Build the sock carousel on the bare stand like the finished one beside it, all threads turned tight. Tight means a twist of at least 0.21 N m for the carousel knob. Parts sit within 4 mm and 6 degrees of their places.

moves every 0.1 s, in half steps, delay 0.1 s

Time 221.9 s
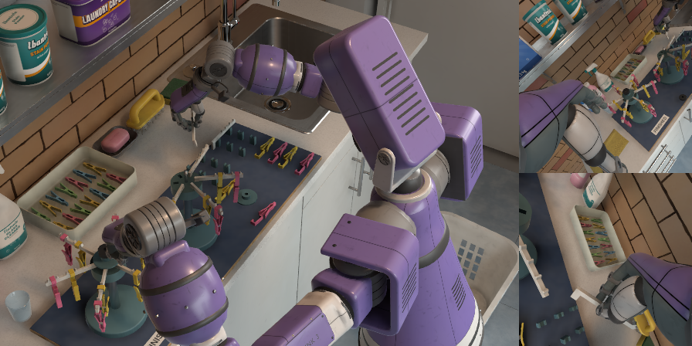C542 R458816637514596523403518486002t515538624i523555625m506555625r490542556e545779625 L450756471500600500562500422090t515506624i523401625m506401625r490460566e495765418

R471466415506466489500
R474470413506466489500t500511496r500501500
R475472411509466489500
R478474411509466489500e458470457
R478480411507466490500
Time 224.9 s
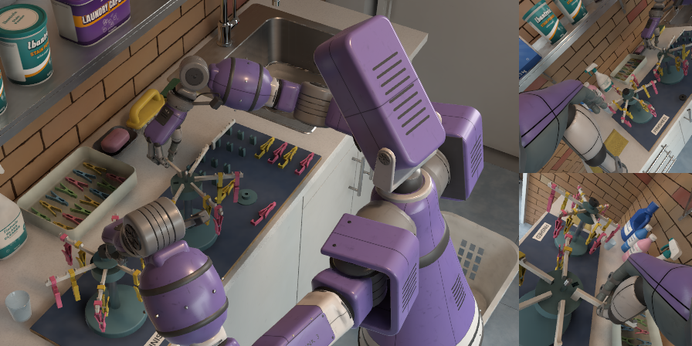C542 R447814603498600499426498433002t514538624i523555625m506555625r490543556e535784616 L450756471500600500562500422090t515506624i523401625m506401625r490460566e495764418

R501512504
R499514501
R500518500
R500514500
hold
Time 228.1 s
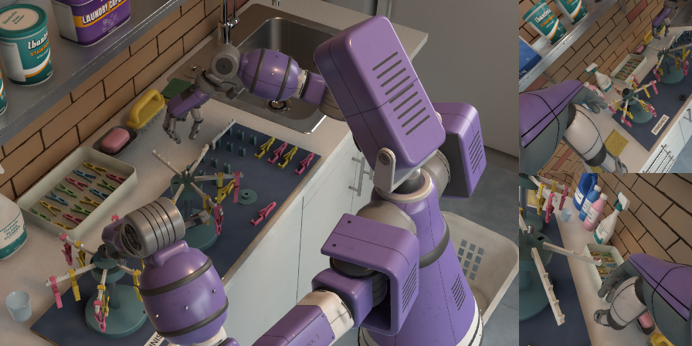C542 R457821633497600497402496480020t515530624i523564625m506564625r490541566e553788629 L450756471500600500562500422090t515506624i523401625m506401625r490460566e495764418

R533536530501536499500
R536538521501538499500
R541542512500536497500
R545544502500536497500
R548548493500536497500
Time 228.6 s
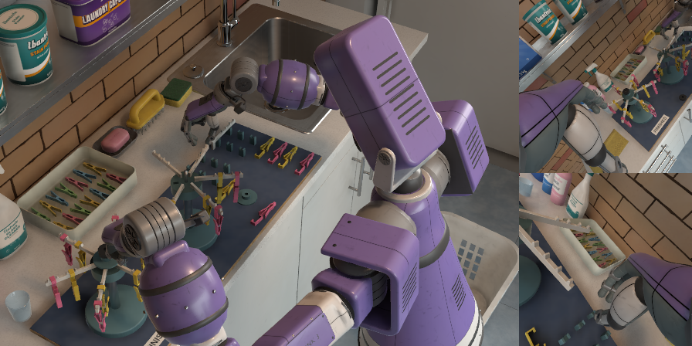C542 R467831638498600499401498513020t515530624i523564625m506564625r490541566e566794633 L450756471500600500562500422090t515506624i523401625m506401625r490460566e495764418

R550548486501536499500e551516511
R550550484501536499500
R549552482500536497500
R546554482500534497500
R540554485500530497500
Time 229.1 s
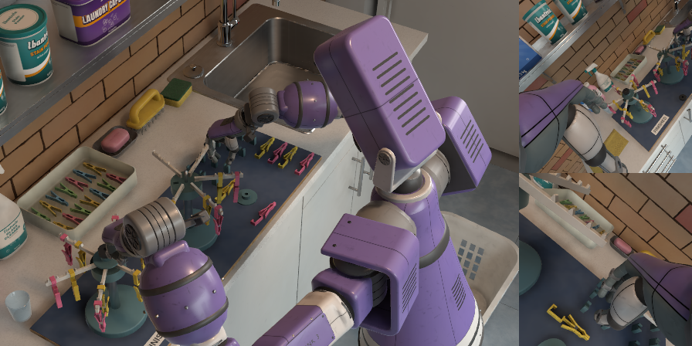C542 R480844634499600500410499544020t515530624i523564625m506564625r490541566e578799634 L450756471500600500562500422090t515506624i523401625m506401625r490460566e495764418

R526548490499518499500
R510538496
R501522501
hold
R500500500
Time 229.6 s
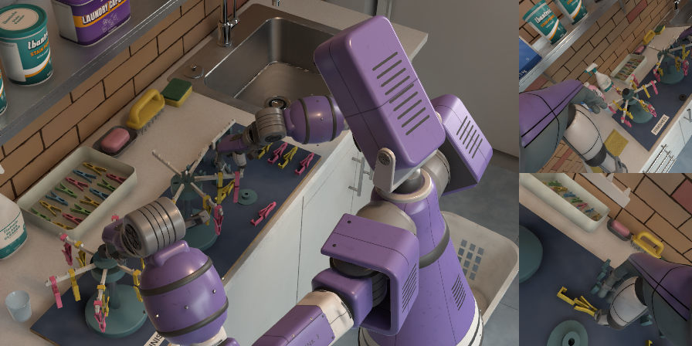C542 R484852633500600500414500551020t515530624i523564625m506564625r490541566e580803633 L450756471500600500562500422090t515506624i523401625m506401625r490460566e495764418

hold
R500504500
R500522500
R499540499
R500544497503500500500
R501536499
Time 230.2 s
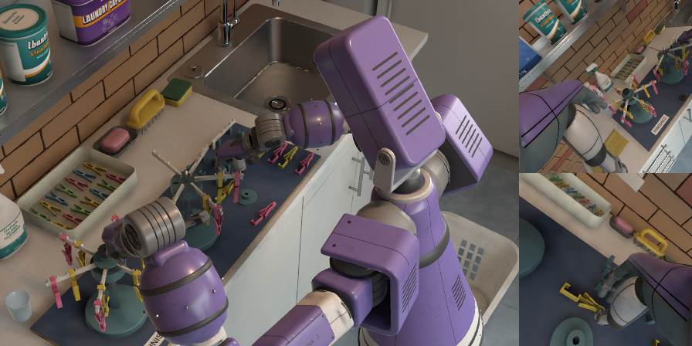C542 R484859632500600500414500551020t515530624i523564625m506564625r490541566e580805631 L450756471500600500562500422090t515506624i523401625m506401625r490460566e495764418

R500520500
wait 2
R500500500
Rt500503500i500499500m500497500
Rt500505500i500496500m500495500
Rt500505500m500495500
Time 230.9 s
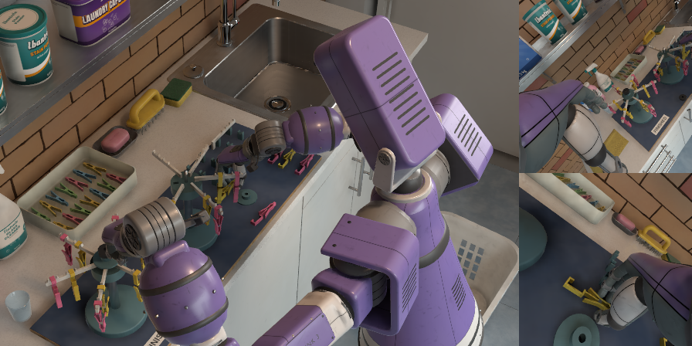C542 R484861632500600501414500551018t515530625i523563625m506563625r490541566e580806631 L450756471500600500562500422090t515506624i523401625m506401625r490460566e495764418

Rt500505500i500496500m500495500
Rt500505500i500496500m500495500
Rt500506500i500496500m500495500
Rt500503499i501500500m500499499
Rt501508497i500498499m500497498r500500499
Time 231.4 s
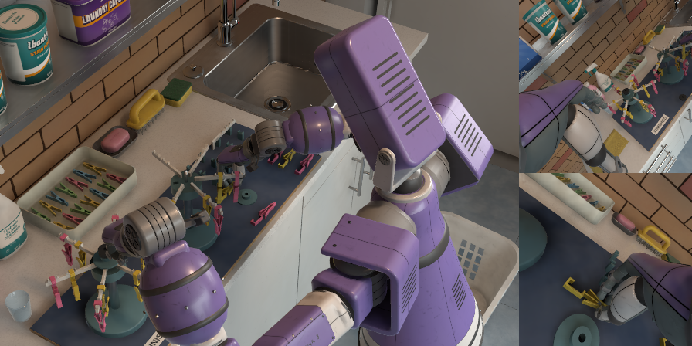C542 R484861632500600501414500551009t515534626i524559626m506557626r490541566e580806631 L450756471500600500562500422090t515506624i523401625m506401625r490460566e495764418

Rt501514495i499495498m500495497r500500497
Rt501516494i498493497m500493496
R500498500r500500497
R500486500i499493498m499492497r500500497
R500470500m499492497
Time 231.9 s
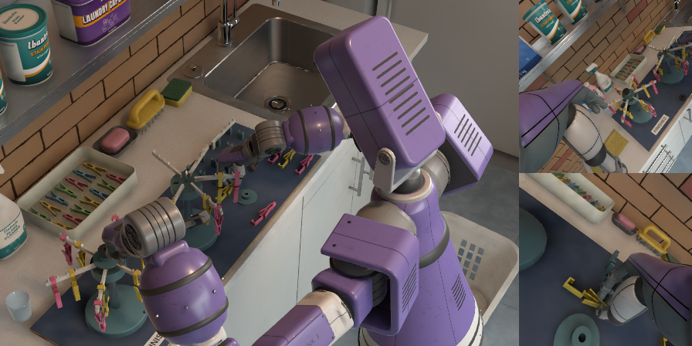C542 R484861632500600501414500551007t515536624i523559625m507557625r490541563e580806631 L450756471500600500562500422090t515506624i523401625m506401625r490460566e495764418

R500458500r500500497
R500456500
R500462500r500501497e498480510
R500474500
R500488500
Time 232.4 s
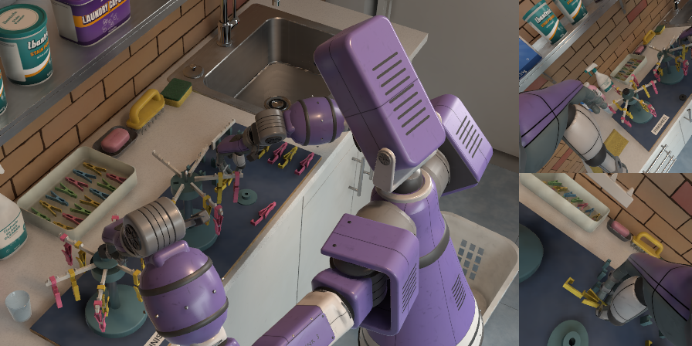C542 R484851632500600501414499551007t515536624i524559625m507557626r490541558e580802633 L450756471500600500562500422090t515506624i523401625m506401625r490460566e495764418

Rr500501498
hold
hold
R499496496487500507500
R497490494474498513500
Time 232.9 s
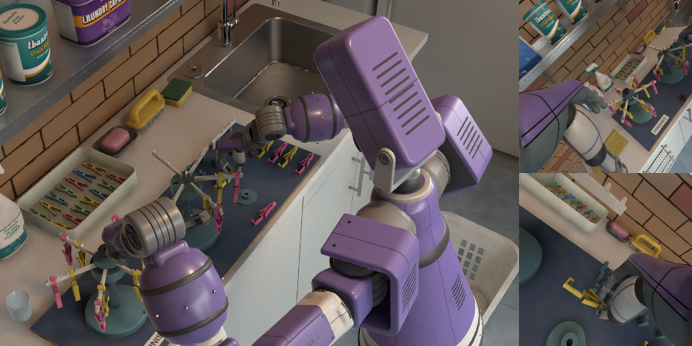C542 R484850632500600501414500551007t515536624i524559625m507557626r490542556e580802633 L450756471500600500562500422090t515506624i523401625m506401625r490460566e495764418

R499488496467498517500
R499488496467498517500r500501500
R499490496467498517500
R496488496468496519500t502514496
R497490494468496519500
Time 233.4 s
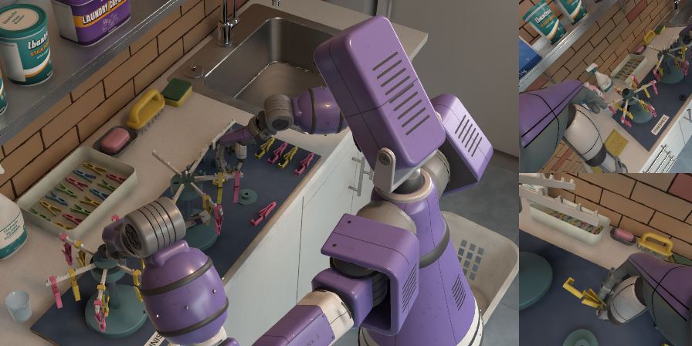C542 R483847629486595471413501549007t515536624i524559625m507557626r490543556e587801634 L450756471500600500562500422090t515506624i523401625m506401625r490460566e495764418

R499488496468498519500
R499490493467498517500
R497490494467498517500
R497492494467498517500
R497492494467498517500
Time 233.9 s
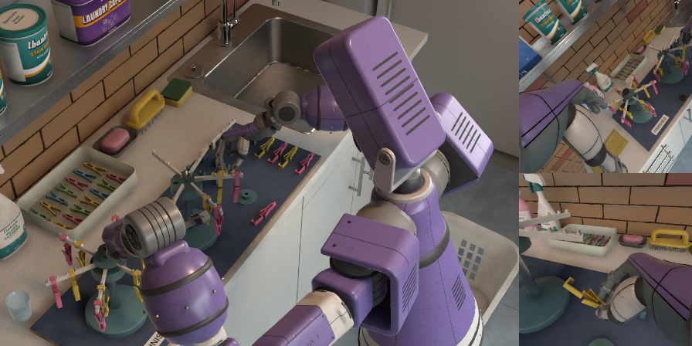C542 R482844627474581448412501547007t515536625i524559625m507557625r490543556e591802634 L450756471500600500562500422090t515506624i523401625m506401625r490460566e495764418

R496492493468498519500
R496492493468496519500
R498492491467496517500
R496492493465498518500e494532481
R495492491467498517500
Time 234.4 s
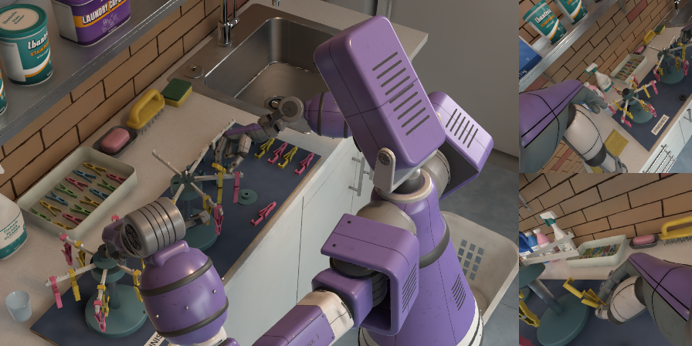C542 R480840624463555425410501544007t515536625i524559625m507557625r490543556e591811629 L450756471500600500562500422090t515506624i523401625m506401625r490460566e495764418

R496494490467498517500
R496492490468498519500
R498494491468498519500
R495492491465496518500
R493492490467496517500
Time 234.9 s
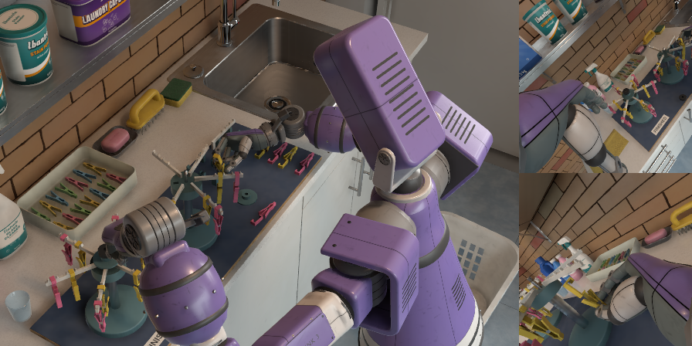C542 R479837622458524412410499543007t515536625i524559625m507557625r490543556e587820622 L450756471500600500562500422090t515506624i523401625m506401625r490460566e495764418

R491494484468498516500
R487494477470498517500
R476492465478498512500
R466492455487498507500
R468492459
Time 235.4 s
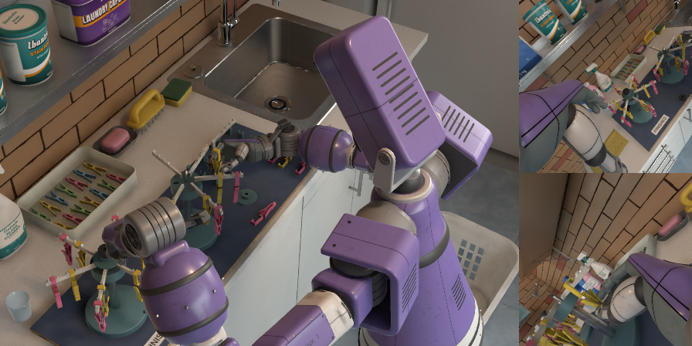C542 R475834616459496409409497541007t515536625i524559625m507557625r490543556e580827614 L450756471500600500562500422090t515506624i523401625m506401625r490460566e495764418

R474494469499500501500
R488496484
hold
hold
R500500500
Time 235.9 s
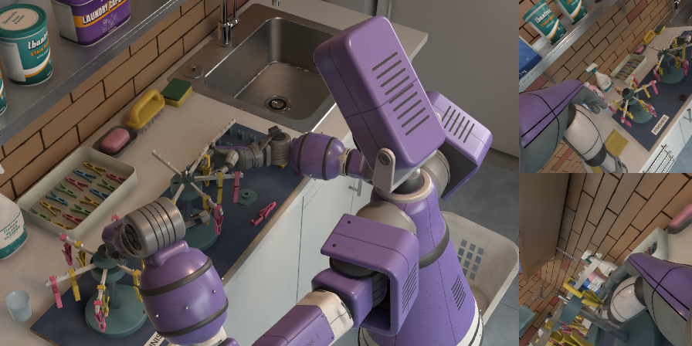C542 R471833610459494409409497541007t515536625i524559625m507557625r490543556e578828613 L450756471500600500562500422090t515506624i523401625m506401625r490460566e495764418

R497500500
R490500504500498500500
R481500506500494503500
R476502509500494503500
R477502508500494503500
R486508505
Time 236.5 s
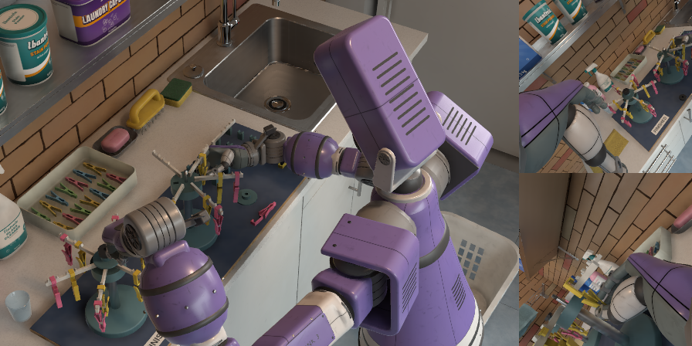C542 R467833611463494407407495538007t515536625i524559625m507557625r490543556e570826612 L450756471500600500562500422090t515506624i523401625m506401625r490460566e495764418

R494512503
R500510500
hold
hold
hold
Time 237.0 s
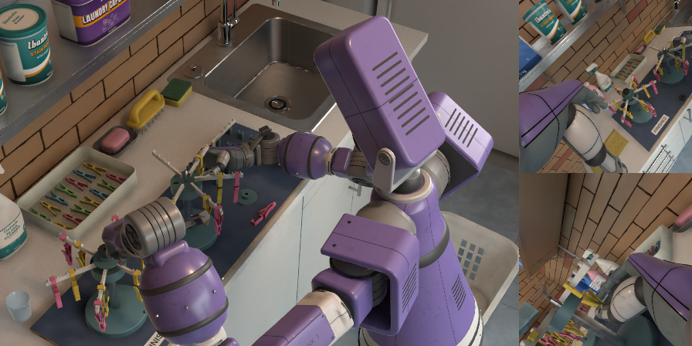C542 R466835612464494407407495537007t515536625i524559625m507557625r490543556e568826612 L450756471500600500562500422090t515506624i523401625m506401625r490460566e495764418

R499502501t501507498i499496499m500496498
R499504501t500499500i500499500m500499500
Ri500501500m500501500
R500502500t500499500i500502500m500502500
R500502500t500499500i500503500m500503500
R503504503t500498500i500503500m500503500
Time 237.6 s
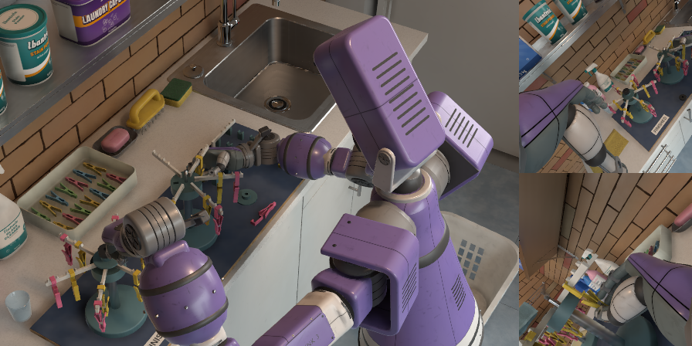C542 R466836612464494407407495537012t515534625i524561626m507559626r490543556e567826612 L450756471500600500562500422090t515506624i523401625m506401625r490460566e495764418

R509504519t500495500i500505500m500505500r500498504
R517504536503500500500i500502500r500499505e501482518
R531502545513500493500i500501500r500499505
R545504546523502487500r500499505
R552504539529504484500r500499505
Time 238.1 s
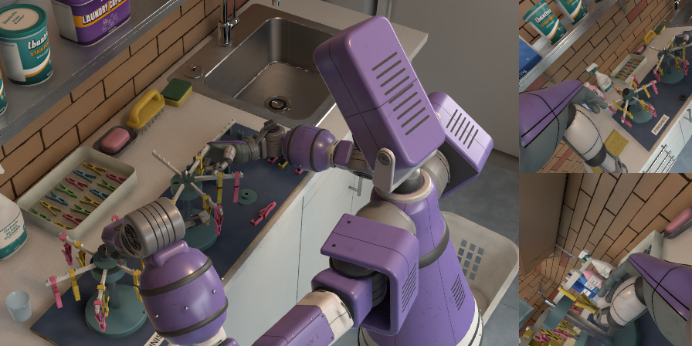C542 R472837620463503407407496537020t515529625i524564626m507564626r490542562e572822617 L450756471500600500562500422090t515506624i523401625m506401625r490460566e495764418

R557504535533504483500r500499504
R557502532533504483500r500499502
R555504533533504483500
R554504532533504483500t500501500
R553502530533502483500
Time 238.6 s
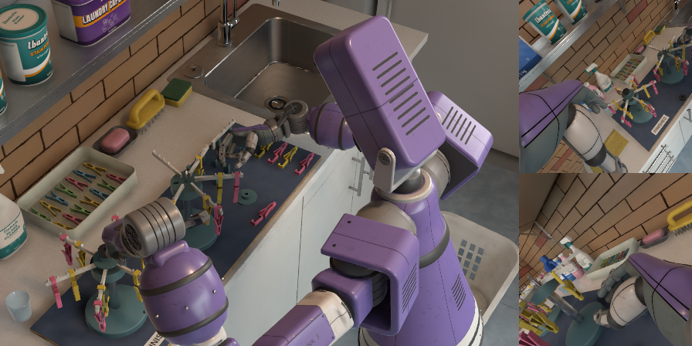C542 R485839628462532413408498539021t515529625i524564626m507564626r490540566e588817625 L450756471500600500562500422090t515506624i523401625m506401625r490460566e495764418

R554502532535502482500
R553504530533504483500
R553504530533504483500e556442525
R554506529533504483500
R554504532535504482500
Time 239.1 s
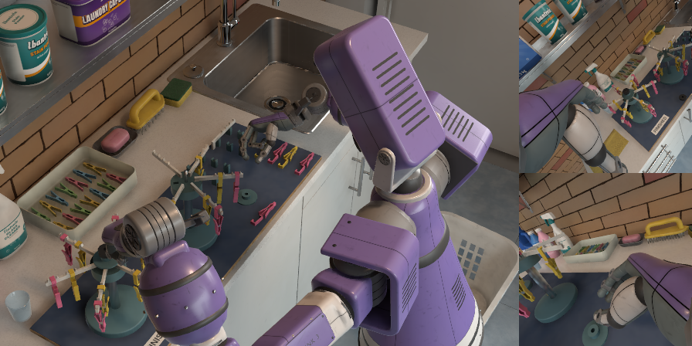C542 R501842638468566432410500543020t515530625i524564626m507564626r490540566e606801633 L450756471500600500562500422090t515506624i523401625m506401625r490460566e495765418

R551504529533504483500
R553504530533504483500
R553506528532502481500
R553506530535504482500
R551508529533504483500
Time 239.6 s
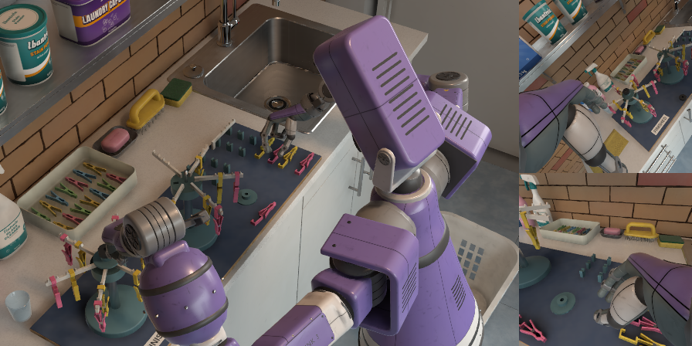C542 R515844647478587456411501546020t515530625i524564626m507564626r490540566e616786635 L450756471500600500562500422090t515506624i523401625m506401625r490460566e495765418

R551506529533504483500
R553506528533504480500
R553506528535504482500
R551508529533504483500
R548512529533504483500
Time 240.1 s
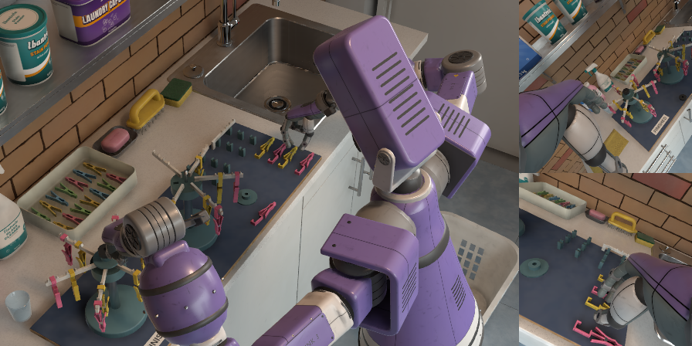C542 R529846655492599485413500550020t515530625i524564626m507564626r490540566e622772635 L450756471500600500562500422090t515506624i523401625m506401625r490460566e495765418

R547520527530502483500
R532528517519502488500
R511530506
R501522501501500499500
hold
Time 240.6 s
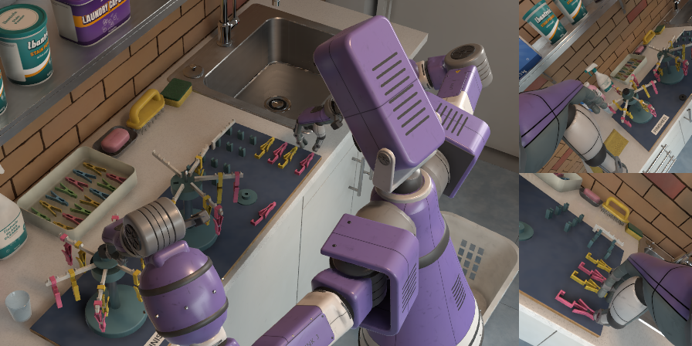C542 R536852660500600499414500551020t515530625i524564626m507564626r490540566e623771634 L450756471500600500562500422090t515506624i523401625m506401625r490460566e495765418

hold
hold
R500520500
R500542500
R501548499
R501536499
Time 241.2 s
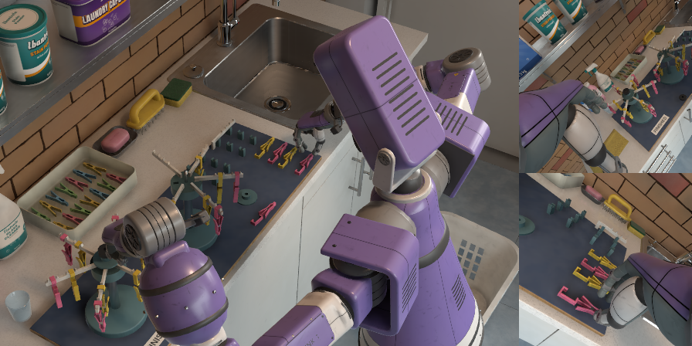C542 R536858660500600500414500551020t515530625i524564626m507564626r490540566e622775634 L450756471500600500562500422090t515506624i523401625m506401625r490460566e495765418

R500520500501500501500
R500508500
hold
hold
Rt500506500i500495500m500494500
hold
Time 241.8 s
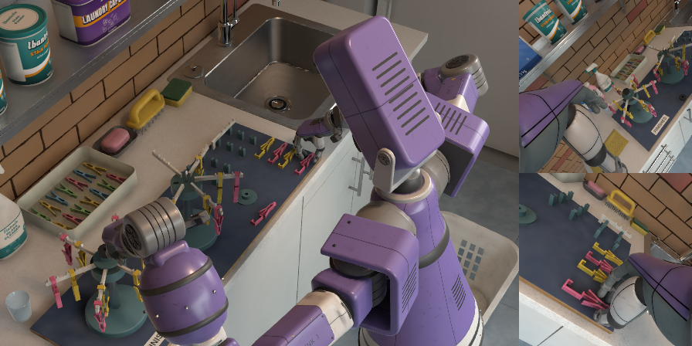C542 R536861660500600500414500551019t515530625i524564626m507564626r490540566e622777634 L450756471500600500562500422090t515506624i523401625m506401625r490460566e495765418

Rt500507500i500494500m499494500
Rt500507499i500494499m499494499
Rt500503499i500494500m500494500
Rt500507498i500498499m500498499
Rt501513496i499497498m500496497r500500498
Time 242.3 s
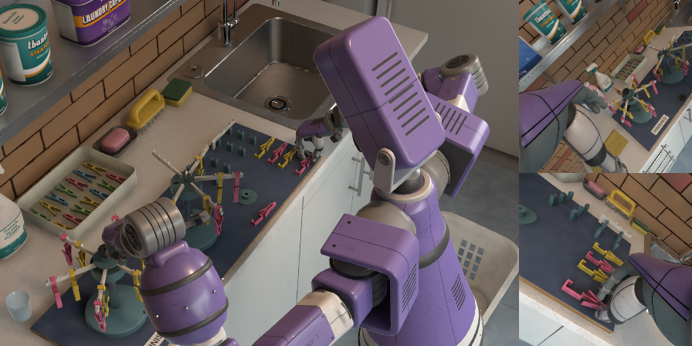C542 R536861660500600500414500551009t515533625i524557626m506556626r490540566e621777634 L450756471500600500562500422090t515506624i523401625m506401625r490460566e495765418

Rt502519494i498495497m499495496r500500497
R500494500i498494498m499494497
R500478500i499492498m499493497r500500497
R500462500t501515495r500500497
R500456500
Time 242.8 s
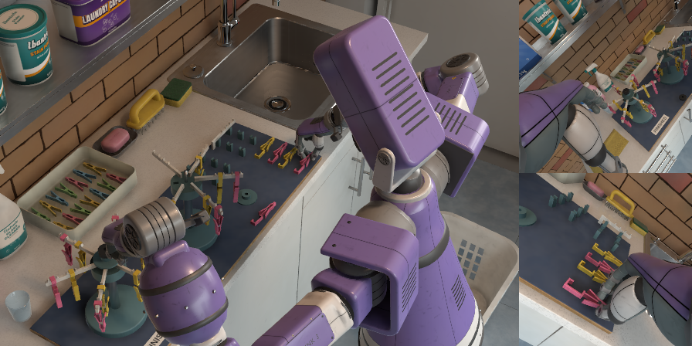C542 R536859659500600500414500551007t515536625i523559626m506558625r490540563e622775634 L450756471500600500562500422090t515506624i523401625m506401625r490460566e495765418

R500458500r500500497
R499468501
R499480501r500501497
R500492500
hold
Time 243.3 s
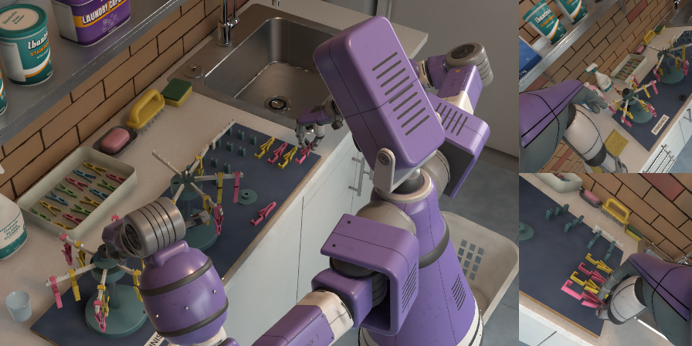C542 R536850660500600500414499551007t515536625i524558626m506558626r490541558e623769634 L450756471500600500562500422090t515506624i523401625m506401625r490460566e495765418

Ri498492497r500501499
hold
R493498495494500503500
R478494488483498508500r500501499
R463490480471498513500
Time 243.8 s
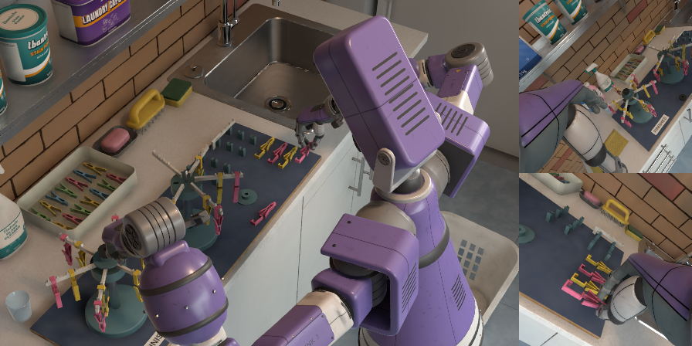C542 R535850659498600497414500551007t515536625i524558626m506558626r490542556e623769634 L450756471500600500562500422090t515506624i523401625m506401625r490460566e495765418

R456488476465496516500
R456486476464496517500
R456488476464496517500
R454488474464498517500
R456490476465498518500
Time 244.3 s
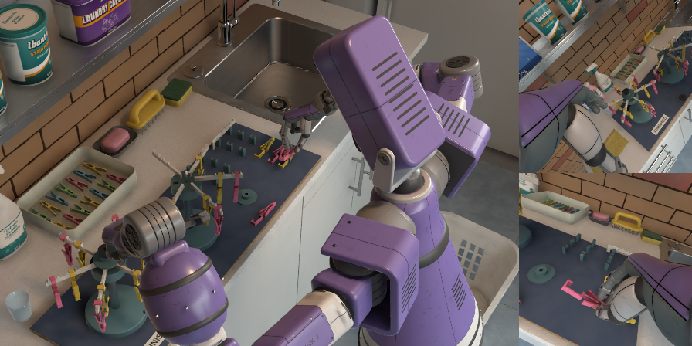C542 R522846651484592464412503547007t515536625i524558626m506558626r490543556e619780635 L450756471500600500562500422090t515506624i523401625m506401625r490460566e495765418

R454490474465498518500
R456490476464496517500
R456490476464496517500
R456492473464498517500
R454492471464498517500
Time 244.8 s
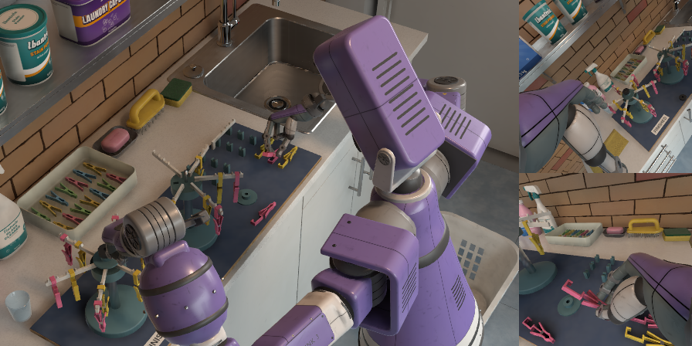C542 R510843643472572436410504544007t515536625i524558626m506558626r490543556e612795634 L450756471500600500562500422090t515506624i523401625m506401625r490460566e495765418

R454492474465498516500e459548491
R454492474465498516500e457546488
R454492474464498517500e454548485
R454492471465496518500
R454496471464496517500
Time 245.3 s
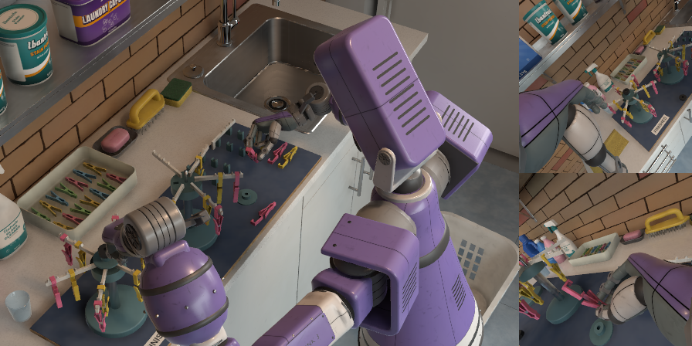C542 R497840635466543417408504540007t515536625i524558626m506558626r490543556e600808630 L450756471500600500562500422090t515506624i523401625m506401625r490460566e495764418

R453494473465498516500
R452492471465498516500
R453492470464498517500
R454494471465498516500
R452494468467498517500
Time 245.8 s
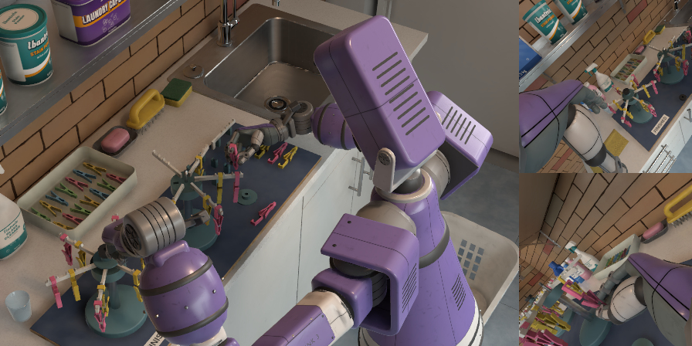C542 R485836627464510407407503537007t515536625i524558626m506558626r490543556e585818623 L450756471500600500562500422090t515506624i523401625m506401625r490460566e495764418

R448492467470498514500
R450492467477498510500
R457494471488498505500
R472496482
R489498494
